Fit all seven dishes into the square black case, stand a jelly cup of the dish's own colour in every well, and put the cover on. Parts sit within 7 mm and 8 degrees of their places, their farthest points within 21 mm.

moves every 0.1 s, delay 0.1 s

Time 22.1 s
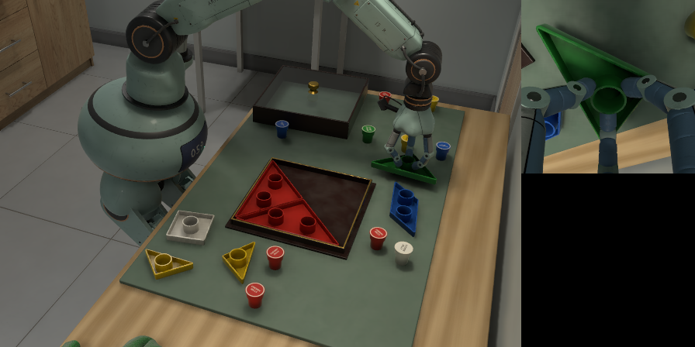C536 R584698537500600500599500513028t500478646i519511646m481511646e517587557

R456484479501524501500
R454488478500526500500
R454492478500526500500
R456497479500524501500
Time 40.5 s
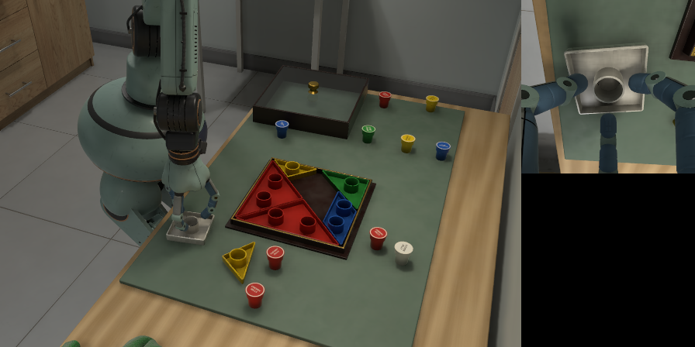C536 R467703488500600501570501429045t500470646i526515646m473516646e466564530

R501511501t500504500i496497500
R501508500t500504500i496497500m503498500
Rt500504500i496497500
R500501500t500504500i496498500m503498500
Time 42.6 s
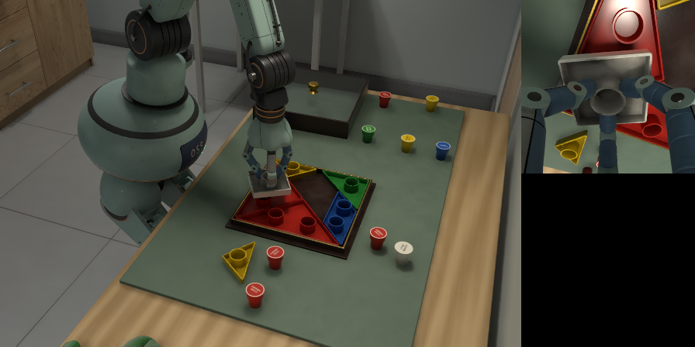C536 R517692516499600500594501466028t500479646i518510646m479512646e481558551

R551503526501487499500
R544509523501488499500
R528514514500492499500
R514515507
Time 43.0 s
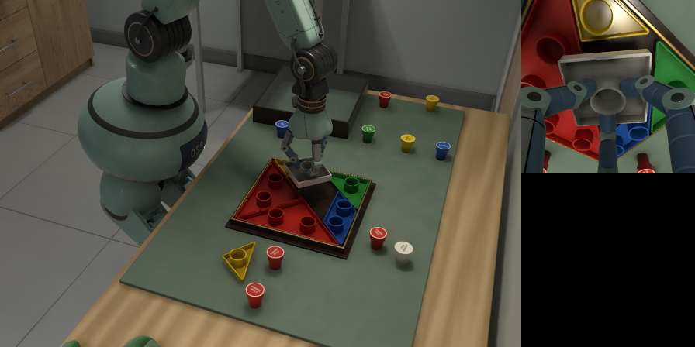C536 R532695523499600500598501480028t500479646i518510646m479512646e489563553

R505509502500499499500
hold
hold
hold
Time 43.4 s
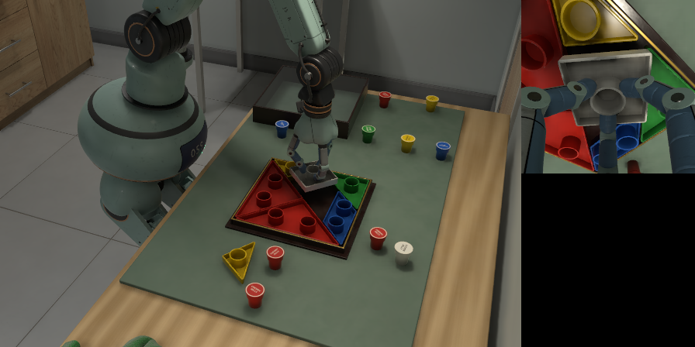C536 R533698524500600500598500481028t500479646i518510646m479512646e491564553

hold
R500503500
R500506501
R500508501501500501500
R500508500
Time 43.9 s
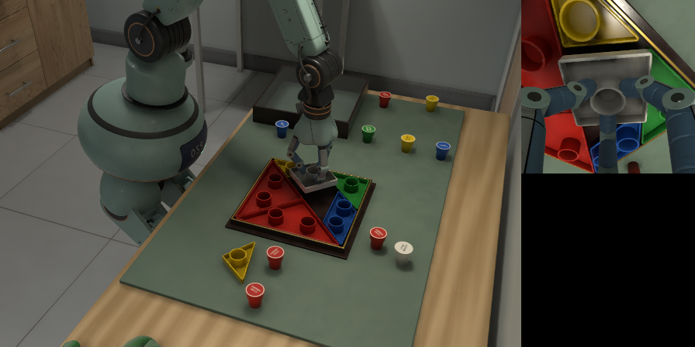C536 R533699524500600500598500481028t500479646i518510646m479512646e493565552

R500508499
R500508500
R499508501
R499507502
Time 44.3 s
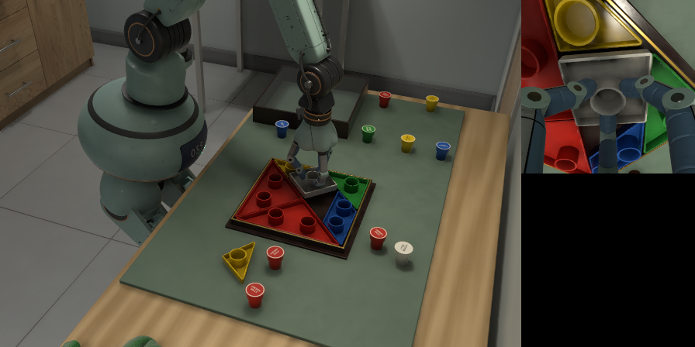C536 R533703524499600501598501481028t500479646i518510646m479512646e495567550

R500506501
R500504500
R500502500
hold
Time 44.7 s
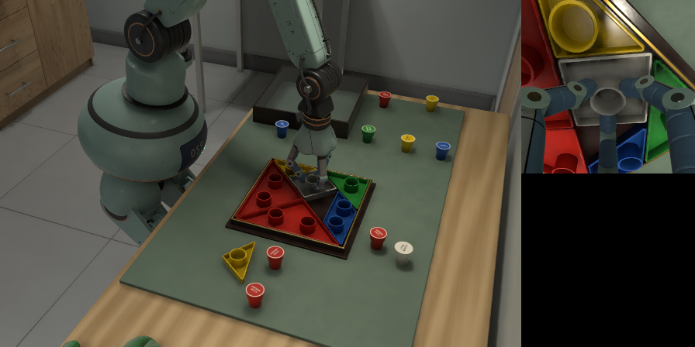C536 R533705525499600501598501481027t500479646i518510646m479512646e496568550

hold
Rt500506498i491495497m509496497
R500500500t500499500i499500500m501500500
R500499500t500498500i502501500m498501500
R500498500t500496500i503502500m497502500
R500494500t500493500i507504500m494503500
R499487499t500493500i507504500m494504500
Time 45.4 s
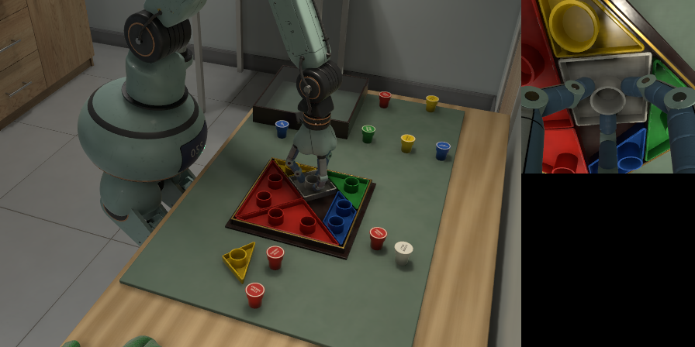C536 R533704525499600501598501481036t500474646i522512646m476514646e495567550

R495479494m497502500
R490475485
R480480470
R471487456
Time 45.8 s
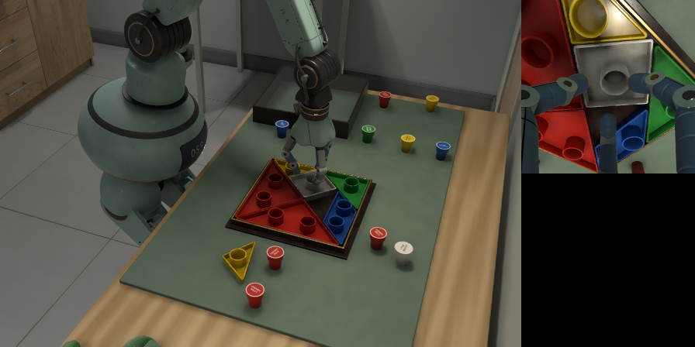C536 R528695518499600501598501481046t500470646i527515646m473516646e488563551

R465495448
R464500446499500500500
R463502445
R464502446
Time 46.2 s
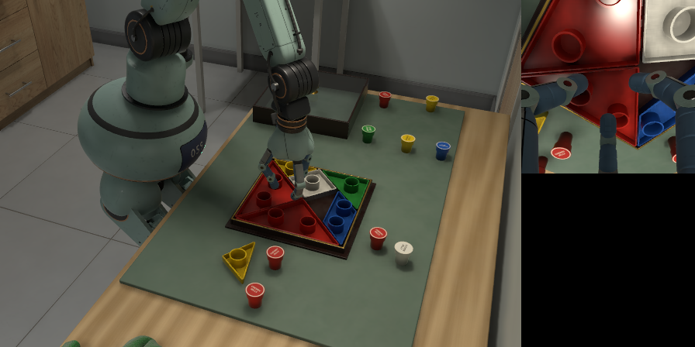C536 R513694495500600501598500481046t500470646i527516646m473516646e482564541

R463503445
R464505447499501500500
R467510451
R471515457
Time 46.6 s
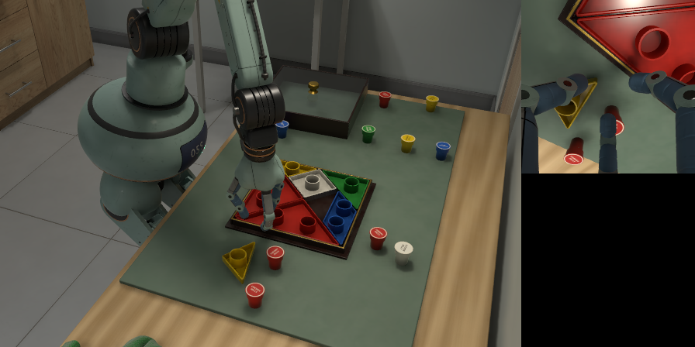C536 R500695474501600501598500480046t500470646i527516646m473516646e477570527

R481517471
R492516487
R498510496
hold
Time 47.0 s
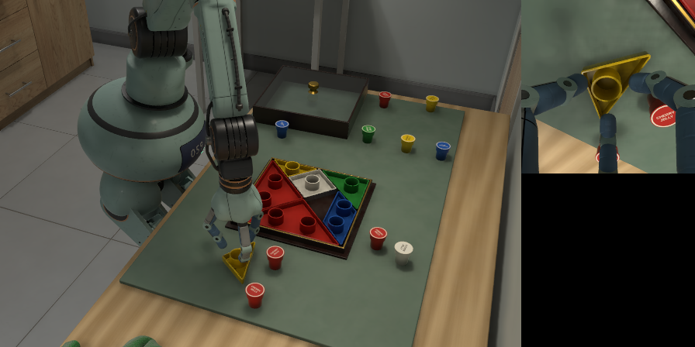C536 R493702464500600501598500480046t500470646i527516646m473516646e476576520

hold
hold
R500504500t500504500i496498500m503498500
R500508500
R500509499i496498500
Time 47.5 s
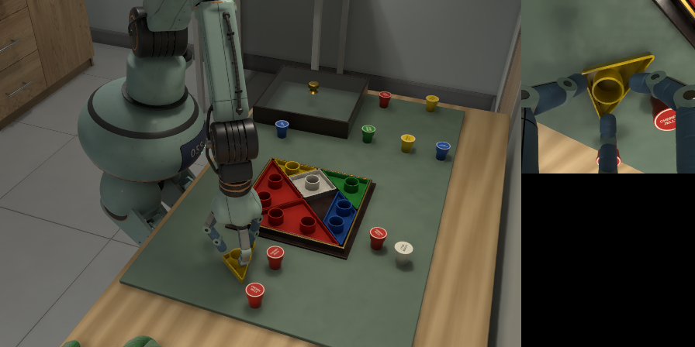C536 R493703464500600500598500480043t500471646i526515646m474515646e477576520

R500507499t500504500i496498500m503498500
R500504500i496498500m503498500
Rt500503501i496498500m503498501
Rt500503501i496498500m503498501
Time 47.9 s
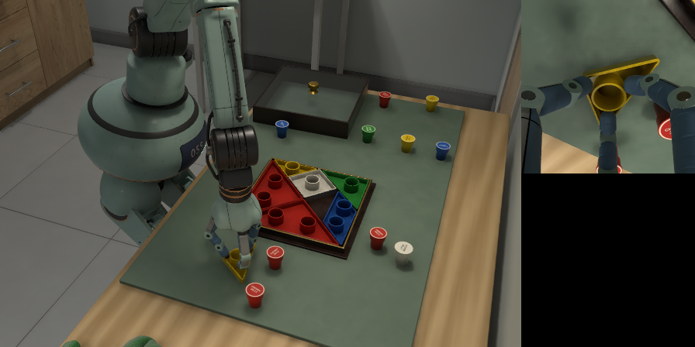C536 R493706464500600500598500480033t500476646i521512647m478513646e477577519

Rt500503501i500499500m504498501
Rt500504500m505497500
Rt500502499i496497498m504498498
R501501500t500507497i488493495m510494495
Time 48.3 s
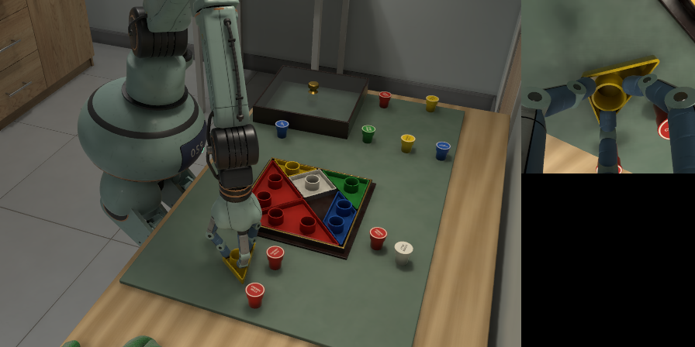C536 R493706464500600500598500480030t500479647i521512647m480512647e477577519

R501494501t500512494i481490491m516491491
R503486503t500514494i481490491m518490491
R510475511500501500500t500513494m518491491
R520468520500503500500
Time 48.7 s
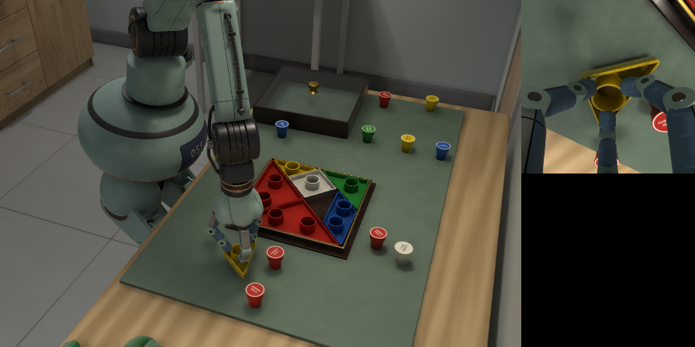C536 R496698467500600500598500479027t500479646i519511646m480511646e477574523

R532472531501504500500
R540479539501504500500
R544487544500504500500
R545493545500505500500
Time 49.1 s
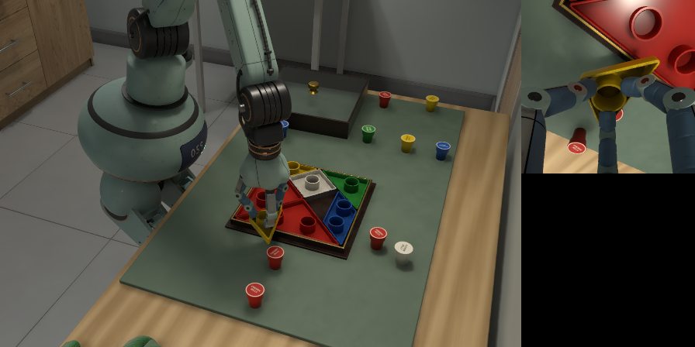C536 R511690482500600500596500473027t500479646i519511646m480511646e481566536

R545498544501505500500
R545502544501505500500
R541508540501504499500
R536514535501504499500
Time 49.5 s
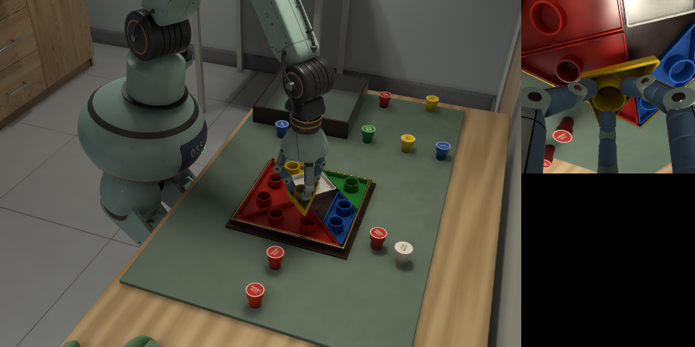C536 R529691500499600500594501466027t500479646i519511646m480511646e488565544

R524517523
R511516511
R503510503
hold
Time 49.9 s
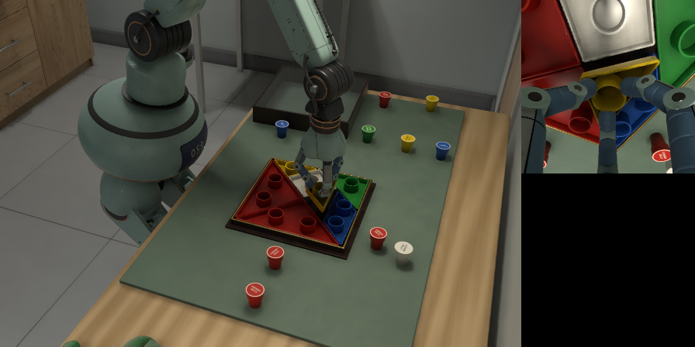C536 R536697507499600501593501464027t500479646i519511646m480511646e493569545

hold
hold
R499502500
R499505500500500499500
R499507500
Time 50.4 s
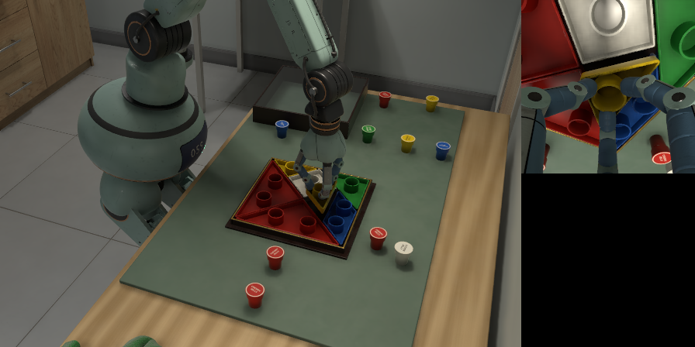C536 R536698507500600501593501464027t500479646i519511646m480511646e493569544

R500508500
R500508500
R500508500i481491491m519492491
R500508499
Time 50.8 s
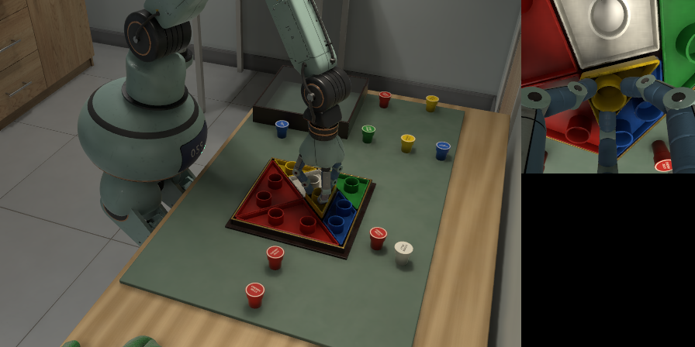C536 R535701507500600501593500464027t500480646i519511646m480511646e495571543

R501508499
R501506500
R500504500
hold
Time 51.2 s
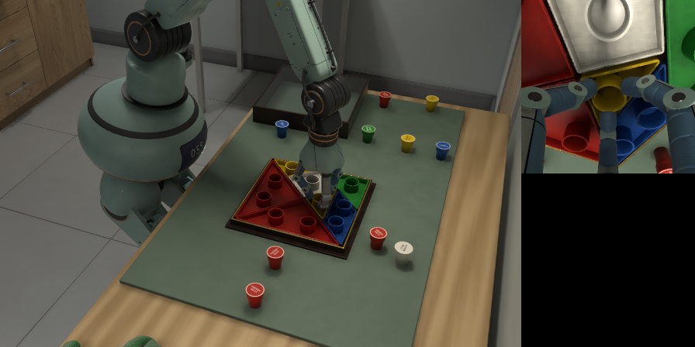C536 R536704507501600501593500464027t500480646i519511646m480511646e496572542

hold
Rt500509496i486493493m514493493
R500500500t500503499i495498498m505498498
Rt500499500i501500500m499501500
R500498500t500497500i502501500m497502500
R500494500t500495500i504502500m496502500
R501489503t500491501i507504500m494504500
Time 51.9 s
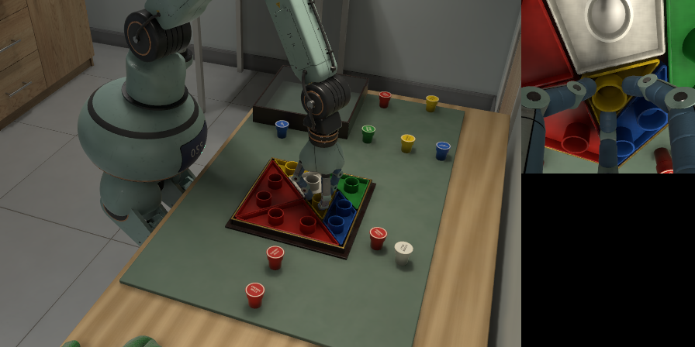C536 R536703507501600501593500464033t500477646i522512647m478513647e495572542

R506483514500498500500t500492501i506504500m495503500
R514479528500496500500i503502500
R520483542500495501500t500498500m499500500
R525490552500493501500
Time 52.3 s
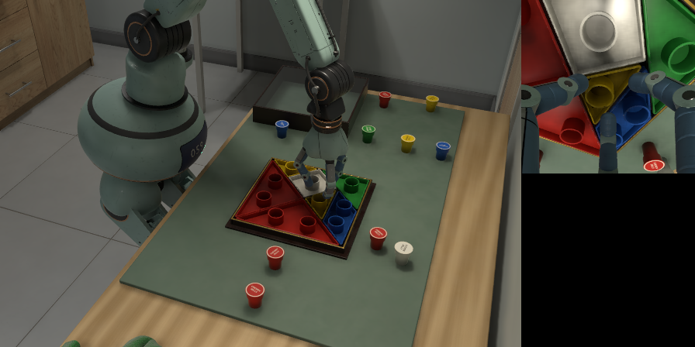C536 R540696515500600501595500468046t500469647i527515647m473516647e494567550

R527495555500492500500
R527497555500493500500
R527498557501493500500
R527499556501493499500
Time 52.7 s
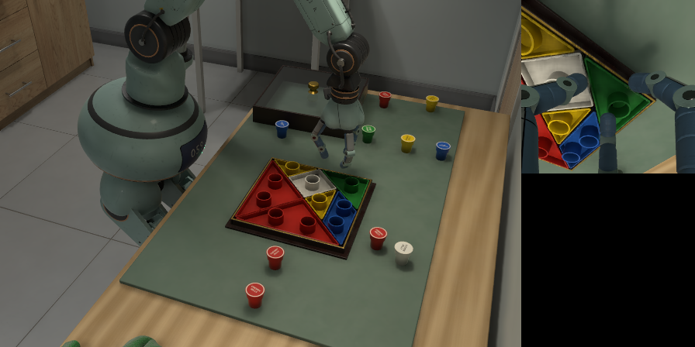C536 R552694542499600500598501480046t500469646i527515647m473515647e498566561

R527499556501492499500
R527498555501492500500
R527499556501493500500
R527499557501493500500
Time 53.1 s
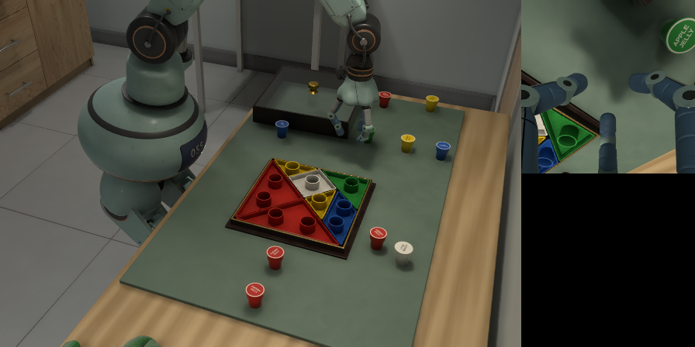C536 R562693564499600500600501490046t500469646i527515647m473515647e503568571

R527499556500493500500
R527498555500493500500
R526498555501492500500
R526499555501492499500
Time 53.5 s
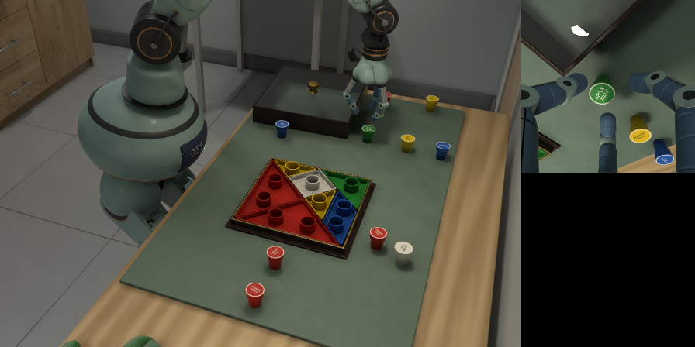C536 R575692591499600500600501503046t500469646i527515647m473515647e510574581

R527500556501493499500
R527502556501493500500
R524507550500493500500
R521513543500494499500
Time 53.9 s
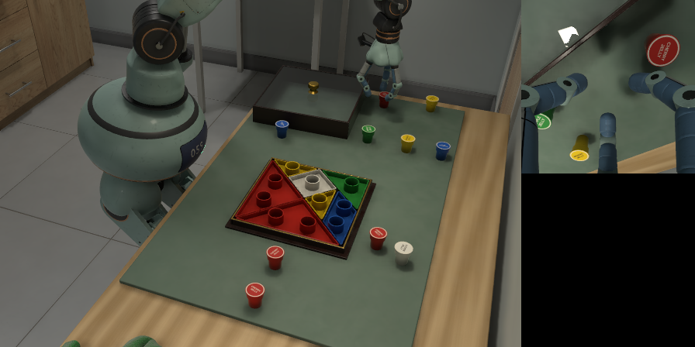C536 R585693612499600500599501512046t500469646i527515647m473515647e517584593

R513515527
R506514512501498500500
R502508503501499500500
hold
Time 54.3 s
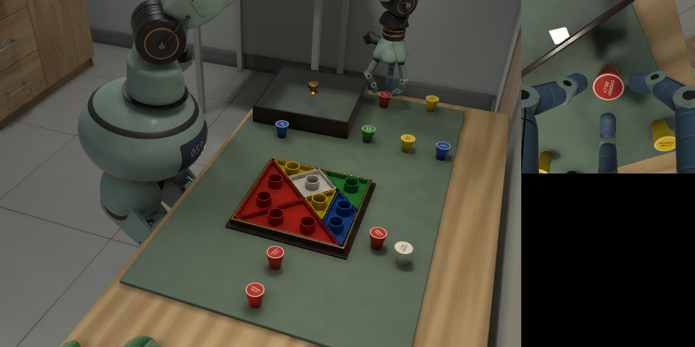C536 R590699623498600500598502517046t500469646i527515647m473515647e521591598

R500500500
hold
R500501500t500505500i495497500m504498500
R500505499
R499510499t500505500m504498500
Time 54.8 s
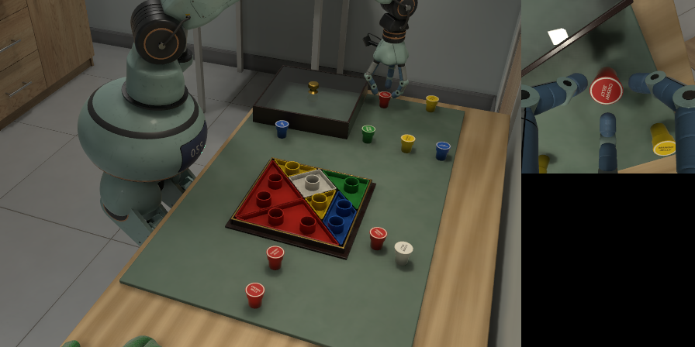C536 R590700623499600500599501517042t500471646i525514647m474514647e521591598

R499511499t500505500i495497500m504498500
R499510500t500505500i495497500m504498500
R500506500t500505500m504498500
Rt500505500i495497500m505497500
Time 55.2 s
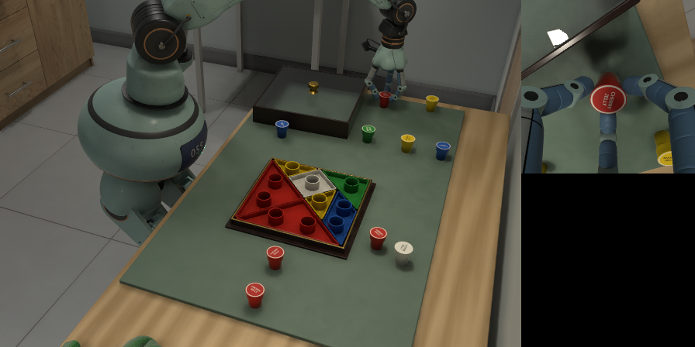C536 R590704622499600500599501517031t500477647i520511647m479512647e522593598

Rt500501500i497499499m502499499
Rt500504498i493496497m506496497
Rt500506497i490495495m509495496
Ri491495496
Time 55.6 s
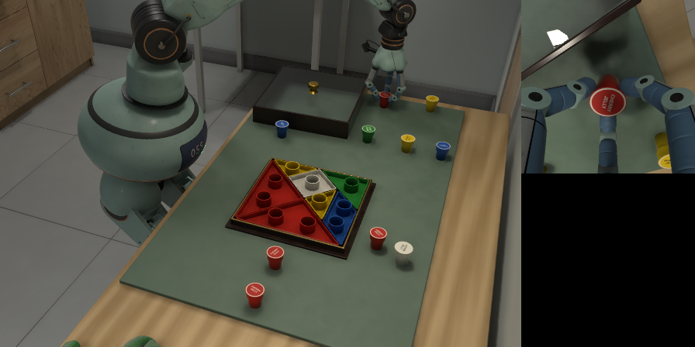C536 R590704622499600500599501517028t500479646i518510647m480511647e522593598

R500499500
R499493500
R498486497
R491476489
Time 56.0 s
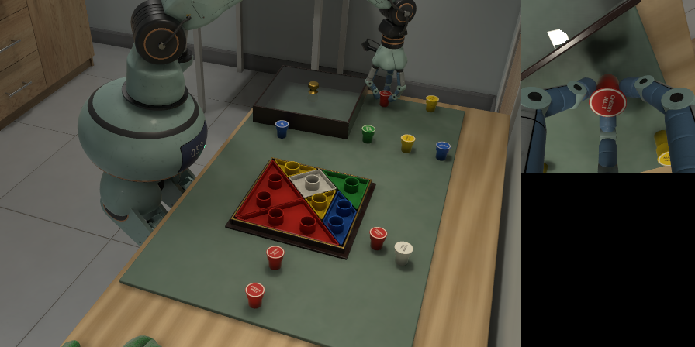C536 R589700621499600500599501517027t500479646i518510647m480511647e521591597

R482471478
R473472467
R466478459
R463486455
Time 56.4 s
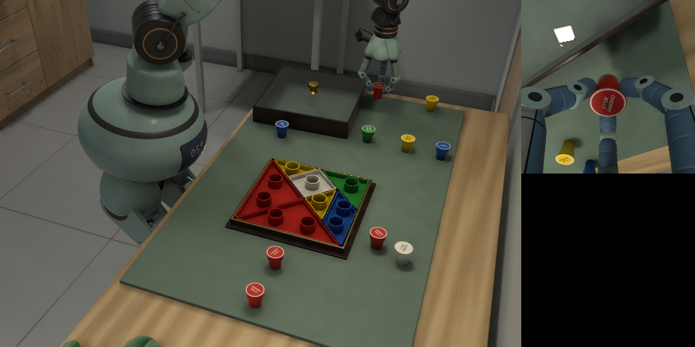C536 R579690609500600501599500517027t500479646i518510647m480511647e511576589

R461490453
R460494452
R461496452
R461498452
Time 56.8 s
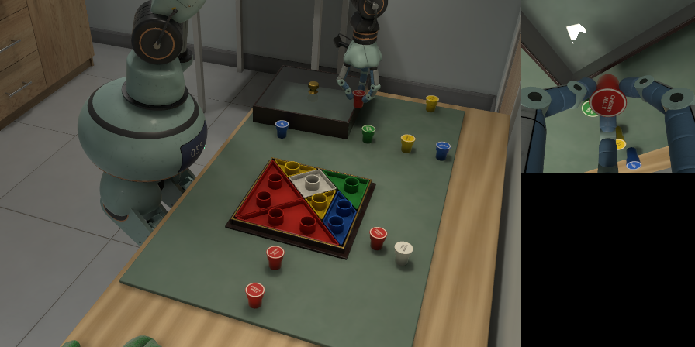C536 R562687588500600501599500517027t500479646i518510647m480511647e499564579

R461498453
R461498453
R461498452
R462499452
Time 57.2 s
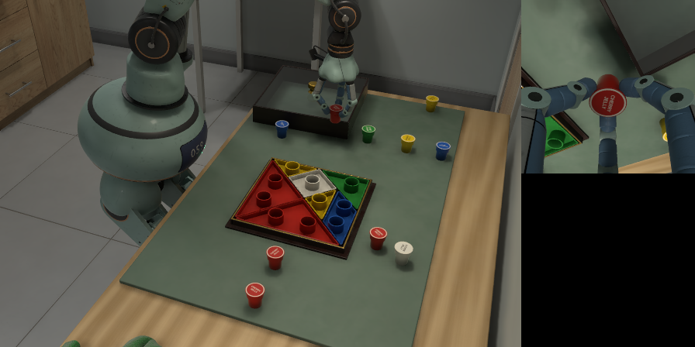C536 R545686567500600501599500517027t500479646i518510647m480511647e488557571

R461499452
R460499452
R461499452
R461501452
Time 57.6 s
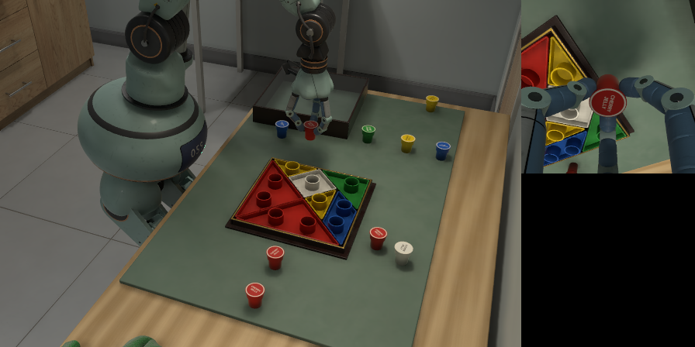C536 R526685544500600501599500517027t500479646i518510647m480511647e479554566

R462505453
R466512457
R472518465
R483519478
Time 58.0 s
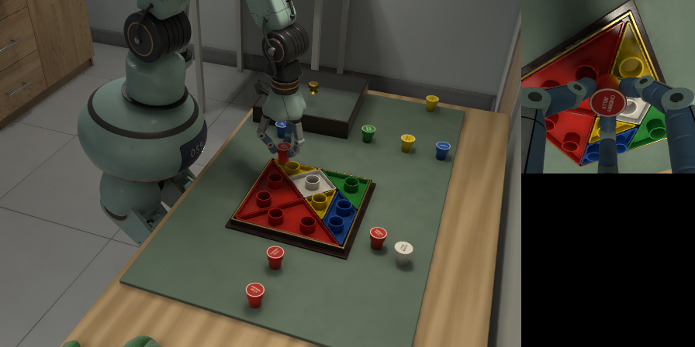C536 R512691527500600501599500517027t500479646i518510647m480511647e477554559

R492516489
R499509497
R500503499
hold
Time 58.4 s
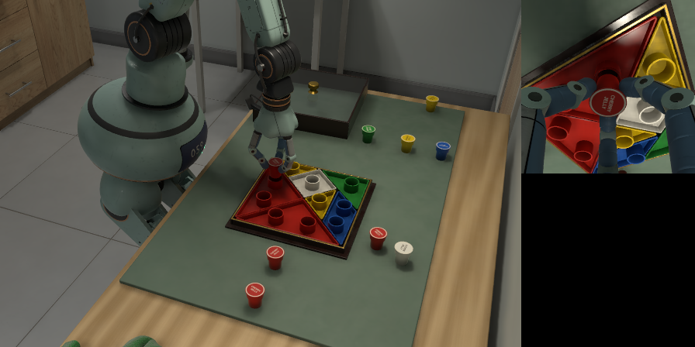C536 R511694526500600501599500517027t500479646i518510647m480511647e479556556

R500500500
hold
R500502500499500500500
R500504501499500499500
R500508501499500499500
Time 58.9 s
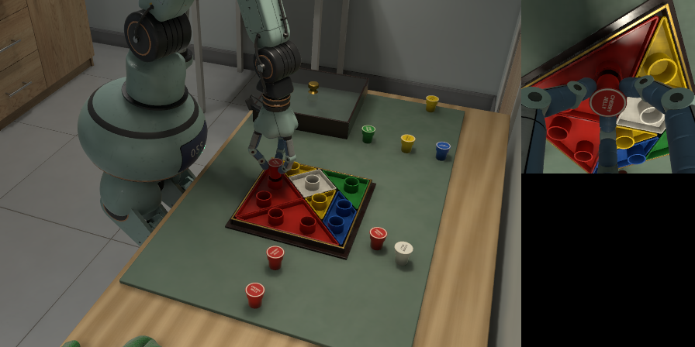C536 R511695526500600499599500517027t500479646i518510647m480511647e480557556

R499510500
R500511500
R500511500
R500509500
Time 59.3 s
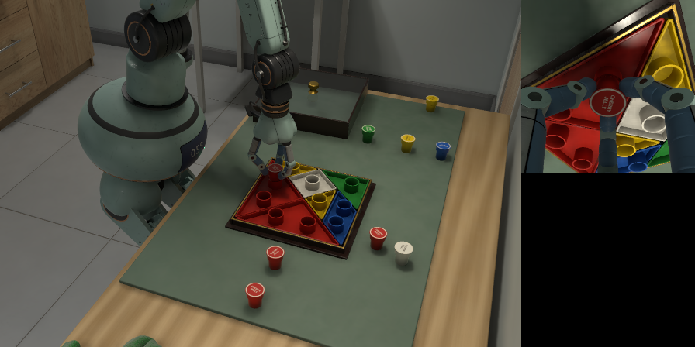C536 R511700526500600499599500517027t500479646i518510647m480511647e483559553

R500506500
R500503500
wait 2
Rt500503499i496497498m504498498
R500500500t500501500i499500500m501500500
R500499500t500498500i502501500m498501500
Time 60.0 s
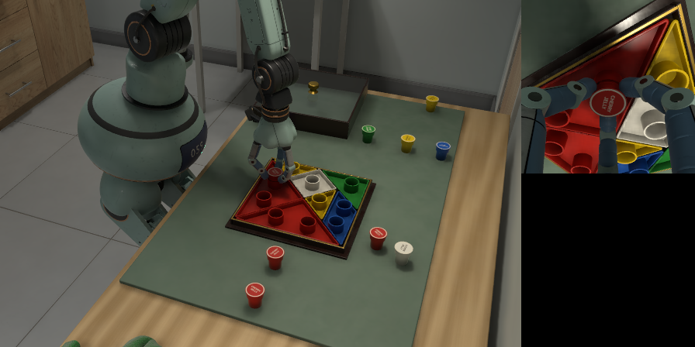C536 R511701526500600499599500517028t500478647i519510647m479512647e484560552

R500498500t500496500i504502500m496502500
R500495500t500491500i508505500m493504500
R500490500t500492500
R502480498i505503500m497502500
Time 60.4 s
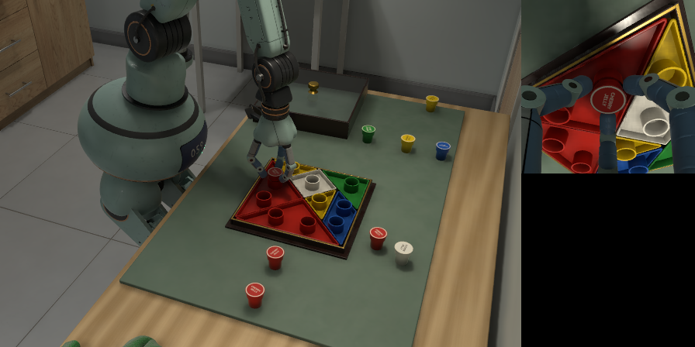C536 R511698526500600499599500517045t500470647i526515647m473515647e482558554

R506473495500501500500
R516477485500504500500
R527484473500507500500
R536492465501509501500
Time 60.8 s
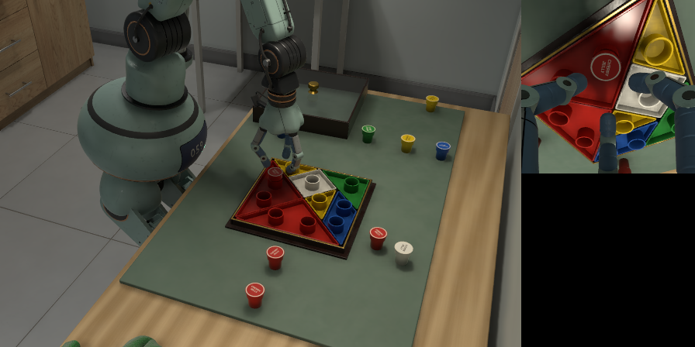C536 R520689517500600499600500509046t500469647i527515647m473515647e480557555

R541498462501510500500
R543502460500510500500
R542503460500510500500
R541504461500510499500
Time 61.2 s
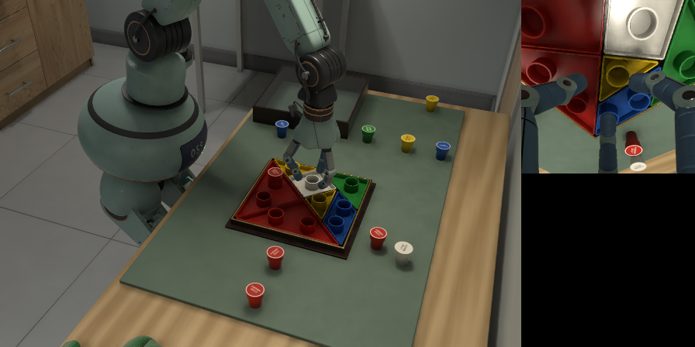C536 R536689502499600501600501496046t500469647i527515647m473515647e490567545

R541504460499510499500
R542505460499510499500
R542508461500510499500
R537513466500509500500
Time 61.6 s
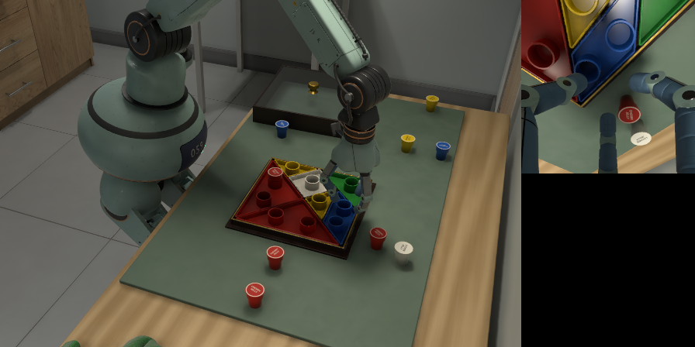C536 R555692485500600501598501481046t500469647i527515647m473515647e501582534

R530517472499507500500
R519517483499504499500
R509514492
R503507497500501499500
